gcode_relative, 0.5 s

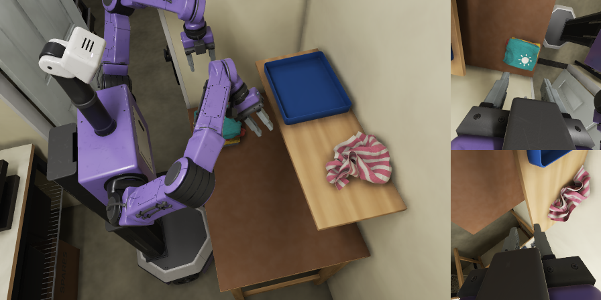R 509 -127 469, 42 -49 -76, 84 -9 53, 31. L 390 162 514, 0 -1 -100, -100 3 0, 62. Base. Camera 315 -627 1223, 7 52 -85, 96 -27 -8

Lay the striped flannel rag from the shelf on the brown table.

T1 G91 G1 X51.9 Y-23.4 Z-3.2 A1.6 B-15.5 C-11.1 S30.7
T2 G91 G1 X-10.4 Y18.1 Z-4.6 A-0.2 B-0.3 C-1.5 S57.0
